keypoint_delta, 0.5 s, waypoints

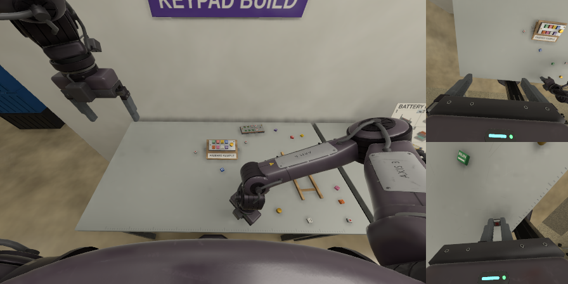R 116 654 137, 0 100 0, 62 0 -78, 15. L -275 264 301, 0 100 0, 100 0 0, 110. Base. Head 0 51. Camera 695, 0 78 62, 100 0 0

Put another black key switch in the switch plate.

R538425553510501491487501511 L500500500 B501500500
